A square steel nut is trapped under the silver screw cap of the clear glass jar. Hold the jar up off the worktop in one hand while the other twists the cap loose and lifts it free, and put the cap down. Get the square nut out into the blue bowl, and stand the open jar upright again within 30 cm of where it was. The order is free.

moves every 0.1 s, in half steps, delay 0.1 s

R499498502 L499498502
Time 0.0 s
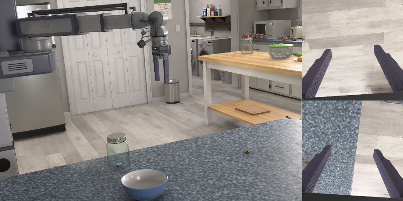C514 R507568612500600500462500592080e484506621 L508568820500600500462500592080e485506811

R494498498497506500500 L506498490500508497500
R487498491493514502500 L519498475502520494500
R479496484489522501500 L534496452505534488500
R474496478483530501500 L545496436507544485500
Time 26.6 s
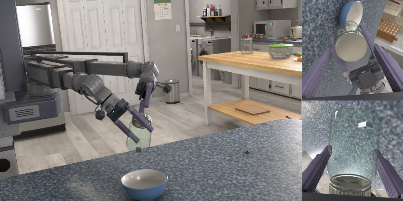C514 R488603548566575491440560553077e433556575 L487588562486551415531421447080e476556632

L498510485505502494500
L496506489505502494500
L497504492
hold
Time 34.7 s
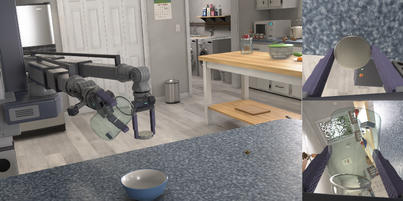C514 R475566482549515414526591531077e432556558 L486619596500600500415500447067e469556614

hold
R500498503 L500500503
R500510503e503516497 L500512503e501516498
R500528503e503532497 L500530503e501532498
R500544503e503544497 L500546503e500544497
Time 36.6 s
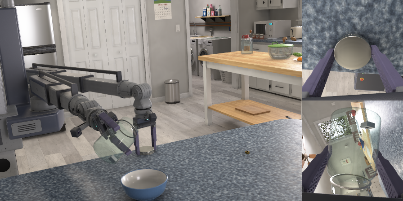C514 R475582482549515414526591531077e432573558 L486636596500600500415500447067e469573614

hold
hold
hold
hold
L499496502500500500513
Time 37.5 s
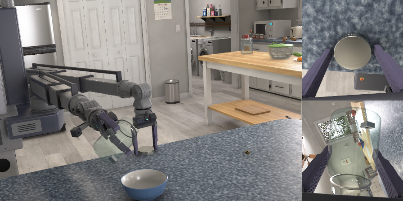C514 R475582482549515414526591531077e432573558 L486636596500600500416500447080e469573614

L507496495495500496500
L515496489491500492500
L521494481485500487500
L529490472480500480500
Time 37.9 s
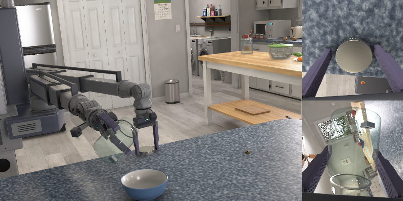C514 R475582482549515414526591531077e432573558 L488635594504600496416501447080e469573615

L535486466476500476500
L538480462474500475500
L543474463471500472500
L544466467471498472500
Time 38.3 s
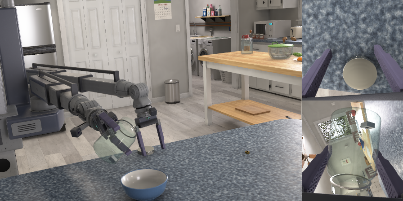C514 R475582482549515414526591531077e432572558 L497632585522595477416506446080e465572618

L552462479471498472500
L562456493472496471500
L570452508472494471500
L575448517474492472500
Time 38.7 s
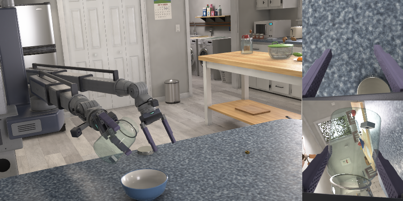C514 R476582482549515414526591531077e432572558 L508625582539584462419512442080e465572623

L574444525474492472500
L574438530472492471500
L570434535474492472500
R500494500499500502500 L566430536475492471500
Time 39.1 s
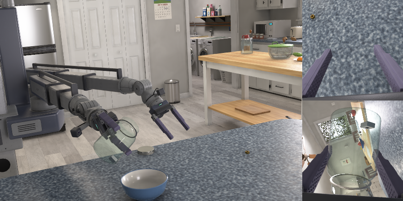C514 R476582482549515414526591531077e432573558 L523614587557566450425516435080e468572634

L556430533477492472500
L545432531478494473500
L531442525483496477500
L520452517486496483500
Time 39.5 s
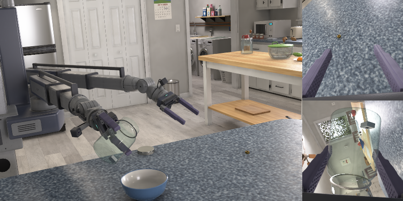C514 R476582481549515414526592530077e432572557 L534601594570545444432519429080e471572644

L511470509491498489500
L506484505
hold
L500496503
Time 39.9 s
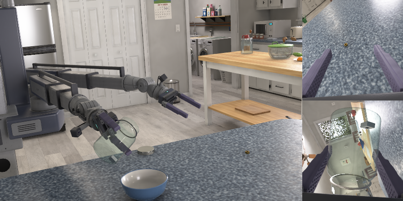C514 R476582481549515414526592531077e432572557 L536596595573538443434519428080e471572646

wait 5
R499496504 L499500502
R499506504e503512500 L500508503e500512497
R500520503e503526500 L500524503e500526497
R502536501e503538497 L500540503e503538497
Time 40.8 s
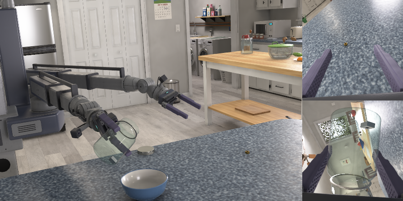C514 R475584482549515414526592531077e432573558 L536598595573538443434519427080e471573646

R500550503e503546497 L500552503e504546495
R500556503e503548497 L499556502e504548495
R499548502e503546497 L500552503e503546497
R499546502e501546498 L500548503e501546496
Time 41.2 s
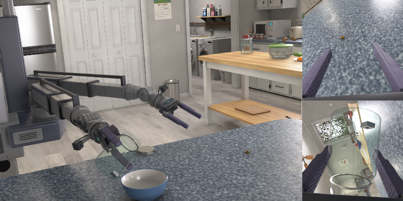C514 R476595482549517414525591532077e433582558 L536609595573539444434519428080e471582646

R499544502e501546498 L500548503e503546497
R500542503e503546500 L499546502e500546497
R500534503e502546501 L499536502e498546499
R500518503e502530501 L500518503e498530499
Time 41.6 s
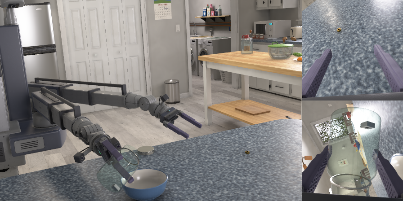C514 R476604481549516414525592531077e433593557 L536618595573539443434519428080e471593646

L500504503
hold
hold
hold
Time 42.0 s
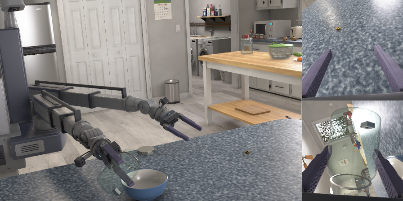C514 R476606482549515414526592531077e433596557 L536620595573538443434519428080e471596646

R500494503490498518500
R503494505478494537500
R506494508471490549500
R508494509471490552500
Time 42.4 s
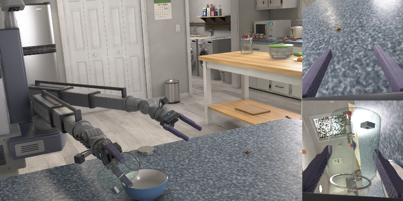C514 R476606482549515414509597522077e433596558 L536620595573538443434519428080e471596646

R511494509471490549500
R512494511473490546500
R512494511476490540500
R511494509478492537500
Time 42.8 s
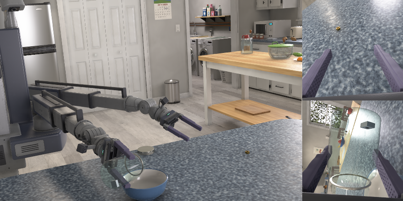C514 R478606483550515415474597501077e434596559 L536620595573538443434519428080e471596646

R511494509482492530500
R509494511485494527500
R508494509485494524500
R508494509485494524500
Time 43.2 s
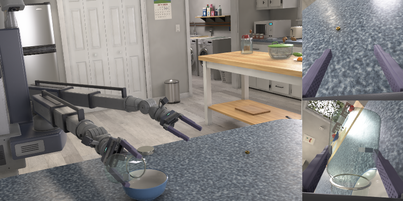C514 R480606485551515415454588488077e435596560 L536620595573538443434519428080e471596646

R509494511485494524500
R509496511485494524500
R508496509486494522500
R506494508489496519500
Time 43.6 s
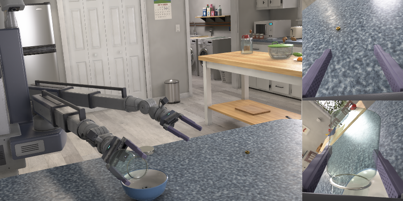C514 R482606487552515416440577477077e436596561 L536620595573538443434519428080e471596646

R505494507492498512500
hold
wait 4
R497494500
hold
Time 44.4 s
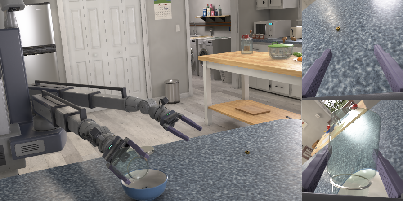C514 R483606487552515416435571472077e437596561 L536620595573538443434519428080e471596646

hold
hold
R488492505505502488500
R475490507512506474500
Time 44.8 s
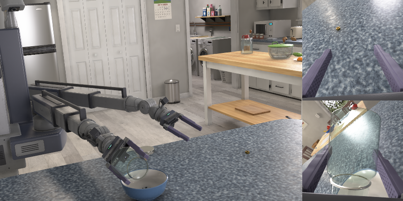C514 R483606487552515416436572473077e436596561 L536620595573538443434519428080e471596646

R465488510521510457500
R464486511526512449500
R463486513530512441500
R461488511534514434500
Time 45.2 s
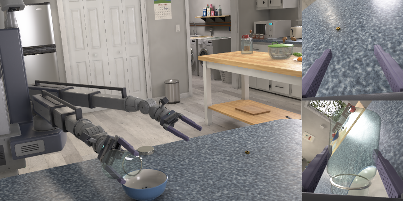C514 R476605489551512415461591490077e430596564 L536620595573538443434519428080e471596646

R461490511536514431500
R464494511538514432500
R467494514538512432500
R468494512538512429500
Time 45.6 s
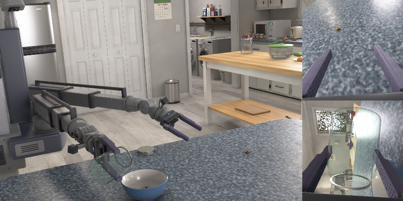C514 R468604491548511413509598518077e425596568 L536620595573538443434519428080e471596646

R465494512538514429500
R465496512536514431500
R467496514536514431500
R467498514538514429500
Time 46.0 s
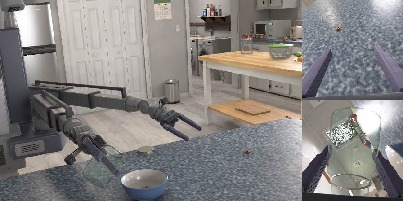C514 R461604493546511412556573539077e420596571 L536620595573538443434519428080e471596646

R463506515541514432500
R460520518544514437500
R462542523545516454500
R466558526548514470500
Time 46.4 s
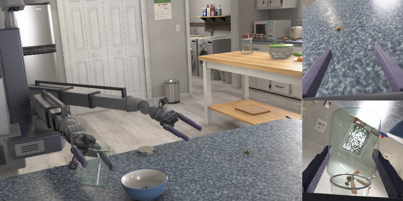C514 R454606495544515411583532546077e416596574 L536620595573538443434519428080e471596646

R469560529543512481500
R472552526536512486500
R483534517524508494500
R493520508514502499500
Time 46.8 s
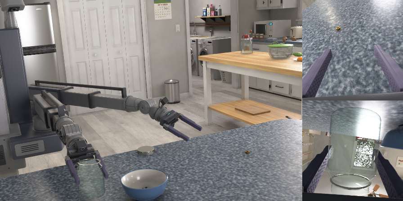C514 R448618501539535415590503543077e413596577 L536620595573538443434519428080e471596646

R499510504506500502500
R499504502503500503500
R500500503502500501500
hold
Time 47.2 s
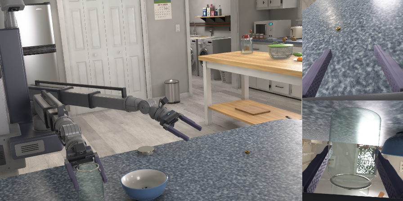C514 R447622501538540417591500542077e412596576 L536620595573538443434519428080e471596646

hold
R500496503500500500500
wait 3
R502496501500500500510
hold
R499498504
R494498516
R489498528500500500500
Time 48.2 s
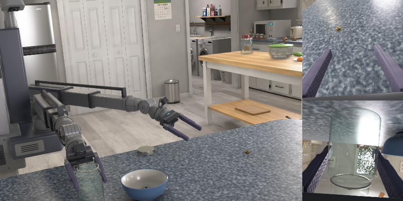C514 R447622501538541417591500542080e412596576 L536620595573538443434519428080e471596646

R483496538
R478494547
R474490557497500500500
R472484566494500498500
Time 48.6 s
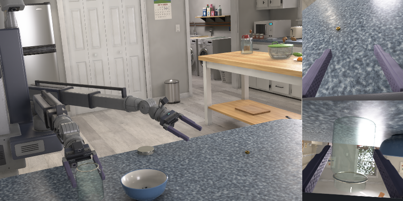C514 R444622508538541417591500542080e409596583 L536620595573538443434519428080e471596646

R469476569491500495500
R472476560491500495500
R484482534494500498500
R496492510
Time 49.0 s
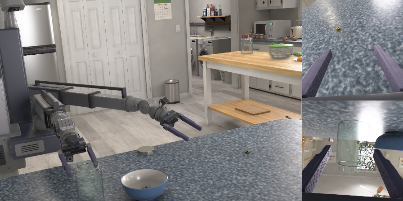C514 R437619523539535415591500542080e402596599 L536620595573538443434519428080e471596646

R502496501
hold
hold
hold
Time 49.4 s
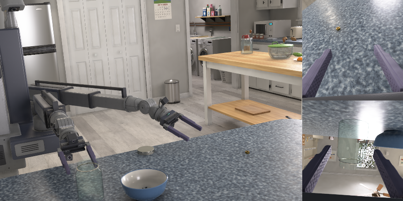C514 R437618523539535415591500542080e402596599 L536620595573538443434519428080e471596646

hold
hold
hold
hold
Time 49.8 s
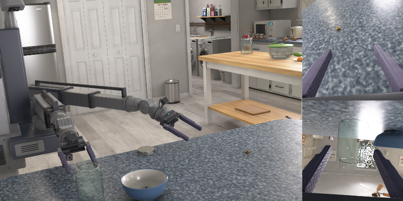C514 R437618523539535415591500542080e402596599 L536620595573538443434519428080e471596646

hold
hold
hold
hold
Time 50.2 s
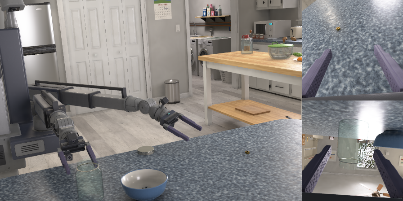C514 R437618523539535415591500542080e402596599 L536620595573538443434519428080e471596646

done
